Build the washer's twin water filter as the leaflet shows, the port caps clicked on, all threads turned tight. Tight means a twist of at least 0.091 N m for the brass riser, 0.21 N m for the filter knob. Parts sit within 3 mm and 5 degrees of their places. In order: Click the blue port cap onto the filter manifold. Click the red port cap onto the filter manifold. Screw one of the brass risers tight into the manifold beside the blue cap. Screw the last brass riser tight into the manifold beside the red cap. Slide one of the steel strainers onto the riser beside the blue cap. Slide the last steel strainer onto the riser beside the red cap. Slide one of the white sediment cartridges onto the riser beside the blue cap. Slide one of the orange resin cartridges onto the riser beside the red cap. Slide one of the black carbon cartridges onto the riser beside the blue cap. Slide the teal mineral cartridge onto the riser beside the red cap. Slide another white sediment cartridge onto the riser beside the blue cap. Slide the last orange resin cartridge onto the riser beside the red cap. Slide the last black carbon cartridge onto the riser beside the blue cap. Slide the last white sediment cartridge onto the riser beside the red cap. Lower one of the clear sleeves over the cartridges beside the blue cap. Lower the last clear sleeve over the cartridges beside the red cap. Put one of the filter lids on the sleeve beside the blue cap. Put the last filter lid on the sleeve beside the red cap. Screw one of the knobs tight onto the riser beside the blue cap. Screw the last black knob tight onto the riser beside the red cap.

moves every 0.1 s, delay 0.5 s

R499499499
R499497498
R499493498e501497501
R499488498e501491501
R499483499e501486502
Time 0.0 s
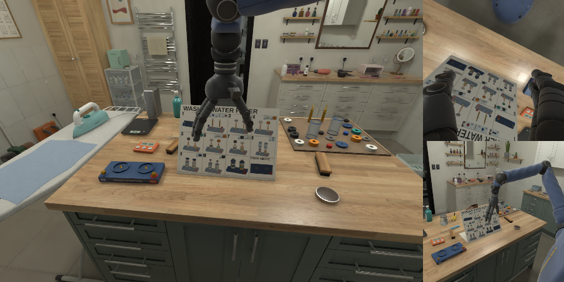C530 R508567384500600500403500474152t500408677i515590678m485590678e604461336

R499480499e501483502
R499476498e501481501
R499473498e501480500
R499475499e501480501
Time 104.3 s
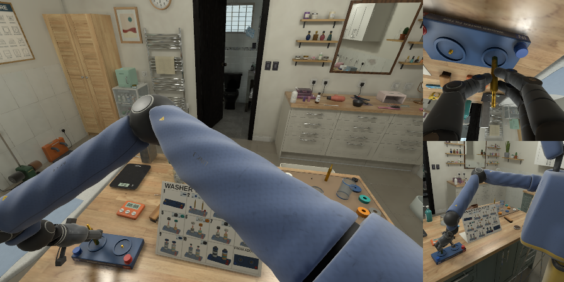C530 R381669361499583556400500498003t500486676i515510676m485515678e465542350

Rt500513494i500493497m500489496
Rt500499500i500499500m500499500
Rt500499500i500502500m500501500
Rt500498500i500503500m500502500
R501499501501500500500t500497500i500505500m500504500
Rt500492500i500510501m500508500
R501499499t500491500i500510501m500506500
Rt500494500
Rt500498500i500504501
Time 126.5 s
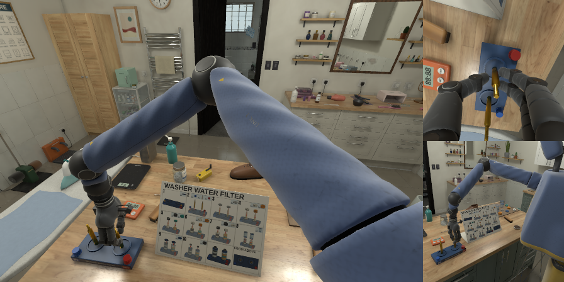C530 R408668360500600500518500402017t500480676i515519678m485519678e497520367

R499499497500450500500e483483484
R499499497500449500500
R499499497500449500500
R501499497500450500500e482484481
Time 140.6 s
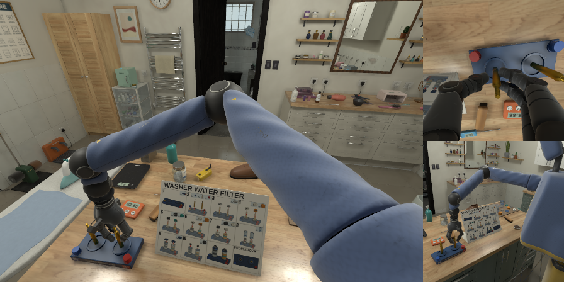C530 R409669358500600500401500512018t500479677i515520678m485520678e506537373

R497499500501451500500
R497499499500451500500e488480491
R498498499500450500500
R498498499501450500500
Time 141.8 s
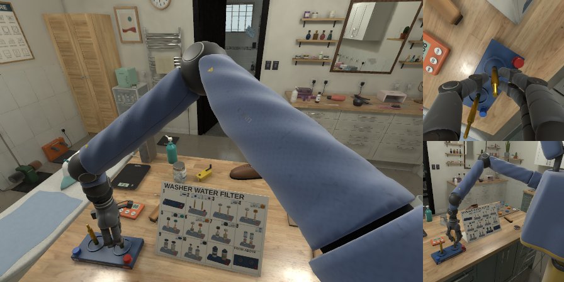C530 R408669359500600500551500414017t500479677i515519678m485519678e492512361

R500499496500448500500e482485480
R501499497500448500500e480484478
R501499497500451500500
R501498497500456500500
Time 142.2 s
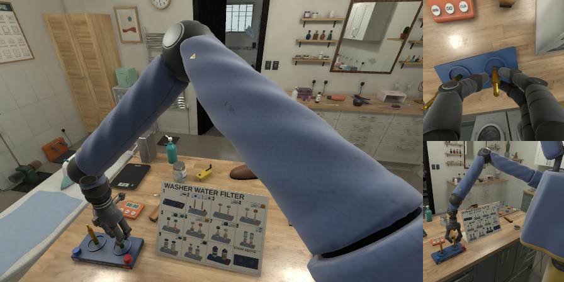C530 R407669359500600500597500477017t500479677i515519678m485519678e484503353

R502499498500460500500e495499495
R502498499500460501500e503503504
R502499499500460501500t500502499e500502501
R502499499500463500500t500506499i500496500m500496500e503504505
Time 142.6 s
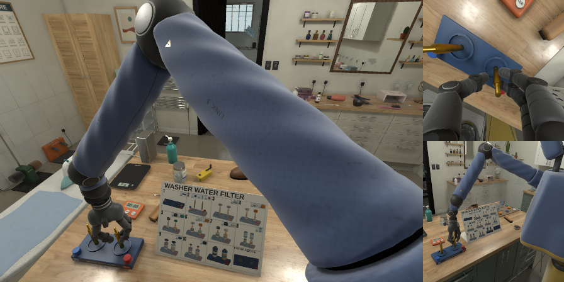C530 R407669358500600500584500554017t500479677i515519678m485519678e476495343

R501499498500468500500t500505500e512511515
R501499499500478500500t500504500i500496500m500495500e513512516
Rt500504500i500496500m500501500
Rt500505500i500496500
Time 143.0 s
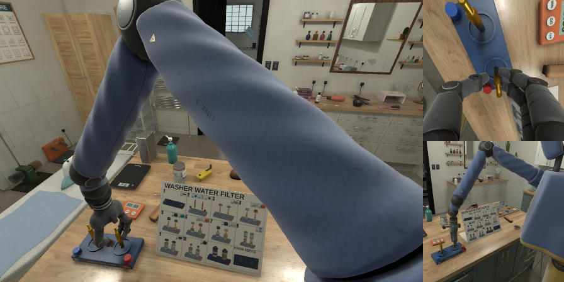C530 R408669357500600500536500593018t500479677i515520678m485519678e474494341

R499499497501500500500i500501500
R499499497500507500500t500502500e510512514
R499499499500520500500t500501499i500498499m500497499e526528532
R499499501500534500500t500504498i500495499m500493498e529535535
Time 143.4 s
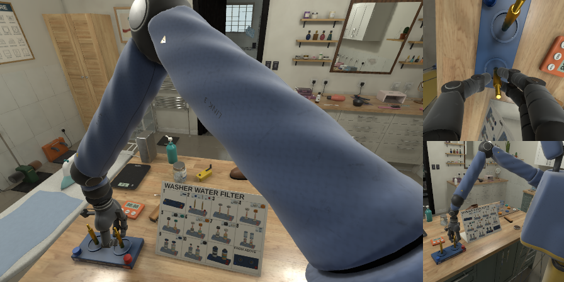C530 R408669357500600500496500600008t500485676i515516678m485516678e478496346

R499499501500545500500t500504498i500494499
R499499500500551500500t500505498i500495499
R498499499500553500500t500506497i500497499m500496499
R499499500500553499500i500496498m500495498
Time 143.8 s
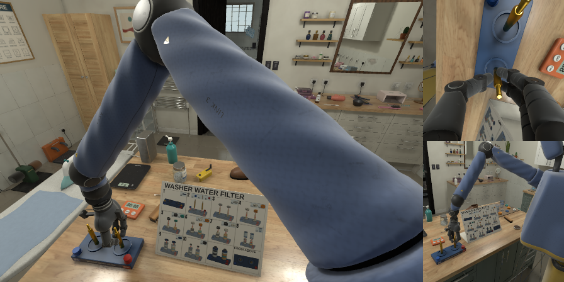C530 R408669357500600500505500600006t500489676i515516678m485519678e484501353

R500499500500552499500e511525513
R500499500500552500500
R501499500500551500500
R501499499500550500500e511523510
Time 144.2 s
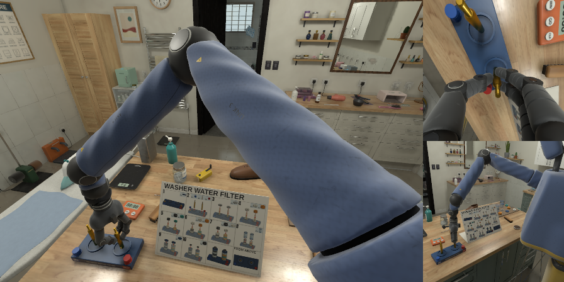C530 R407669357499600500568500574002t500489676i515512677m485515677e493513362

R501499499500550500500
R501499499499550500500
R502499499499550500500e510523508
R502499498500549499500e504515504
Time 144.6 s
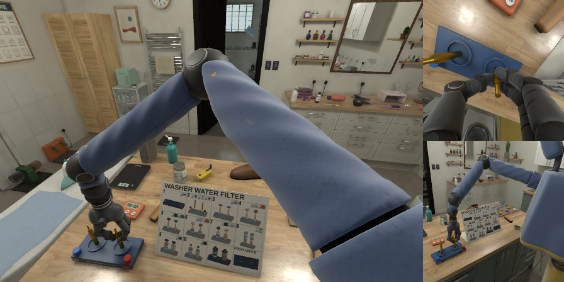C530 R407669359500600500600500503001t500489676i515511677m485514677e499524368

R502499498500546499500e503512503
R501499497500543500500
R501499497500545500500e505518504
R502499497499548500500
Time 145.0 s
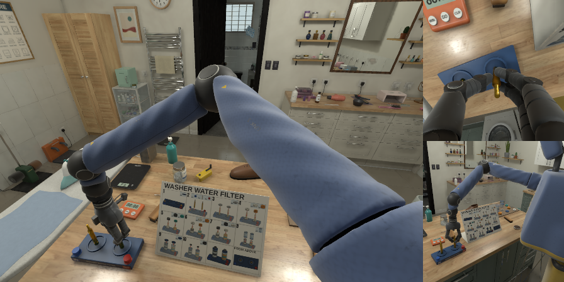C530 R407669359499600500574500433001t500488676i515511677m485513677e504533372

R501499496499549500500
R501499496499548500500
R501499496500547499500e504518503
R501499496500547499500e503517502
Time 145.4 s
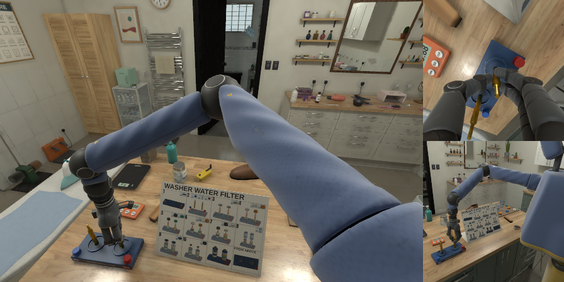C530 R408669360500600501513501401001t500488676i515511677m485513677e506539374

R500499495500548500500e504518502
R500499495500548500500
R499500496499548500500
R498499496499548500500e500517500
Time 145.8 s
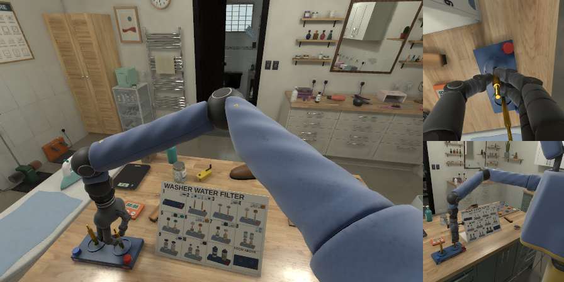C530 R409669360500600500442500419001t500488676i515511677m485514677e509548375

R498499496500548500500e500514499
R498500496500548500500e500515499
R498500497500547500500e500515500
R498499497500542500500e497500500
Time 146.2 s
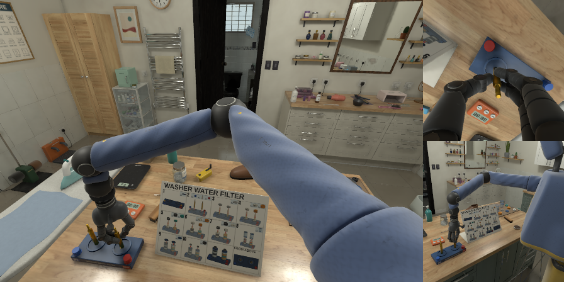C530 R410669359500600500402500478001t500489675i515510676m485515677e512556376

R498499498500534500500e492478500
R498499499500521500500e494476499
R500498499500508500500
hold
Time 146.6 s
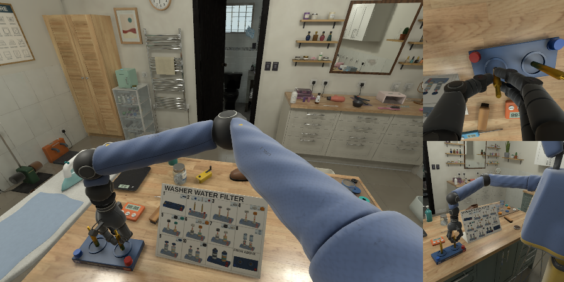C530 R409672358500600500413500550001t500489675i515510676m485515677e512564376

hold
R500499499500498500500
R500499499500495500500t500502499i500499500m500498499
R500498500500485500500t500499500i500501500m500501500e492474497
